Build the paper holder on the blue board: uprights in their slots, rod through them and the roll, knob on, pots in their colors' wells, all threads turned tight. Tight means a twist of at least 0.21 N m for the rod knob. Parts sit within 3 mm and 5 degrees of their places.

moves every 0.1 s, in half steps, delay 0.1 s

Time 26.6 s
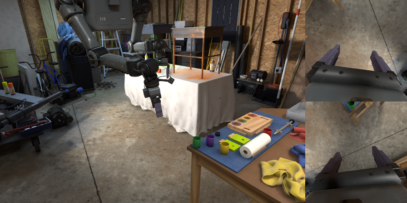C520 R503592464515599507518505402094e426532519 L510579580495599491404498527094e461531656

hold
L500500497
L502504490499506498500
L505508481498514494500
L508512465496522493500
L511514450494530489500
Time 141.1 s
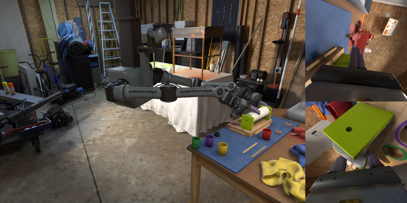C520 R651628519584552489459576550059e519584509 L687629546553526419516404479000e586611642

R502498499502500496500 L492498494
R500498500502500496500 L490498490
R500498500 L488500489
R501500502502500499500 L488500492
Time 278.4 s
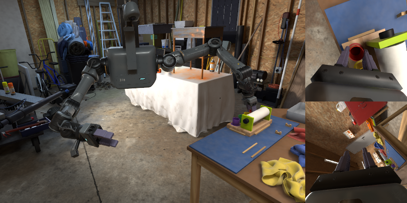C520 R461596410591500459517591538040e377603511 L664639552534594504513500401041e606532600

hold
L500500500
hold
hold
hold
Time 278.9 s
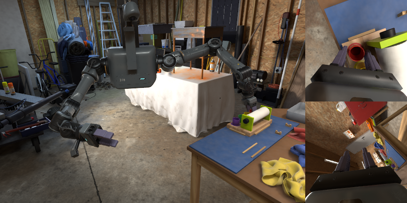C520 R461596410591500459517591538040e377603511 L664640552534594504513500401054e606533600

L497478500
L492454499
L478438502
L462432508
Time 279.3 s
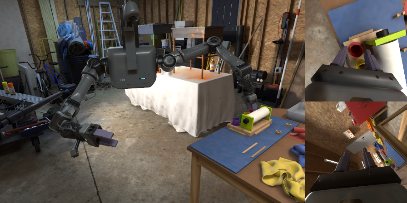C520 R461596410591500459517591538040e377603511 L661631552534594504513500401054e603527603

L443438513
L428450520
L424458521
L428462520
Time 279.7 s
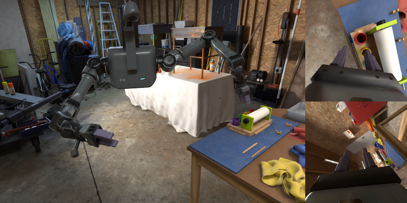C520 R461596410591500459517591538040e377603511 L646619556534594504513500401054e596517612

L446472513
L464482509
L480490504
hold
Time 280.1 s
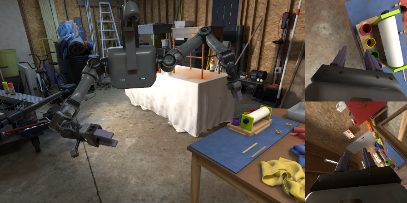C520 R461596410591500459517591538040e377603511 L638614558534594504513500401054e592513616

hold
hold
hold
hold
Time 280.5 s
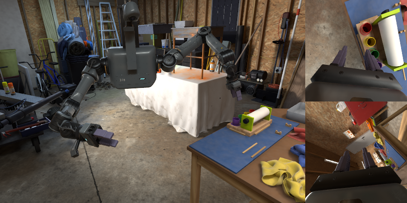C520 R461596410591500459517591538040e377603511 L638614558534594504513500401054e592513616

hold
hold
hold
hold
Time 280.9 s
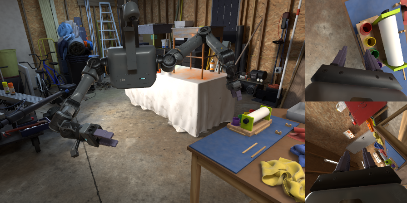C520 R461596410591500459517591538040e377603511 L638614558534594504513500401054e592513616

done
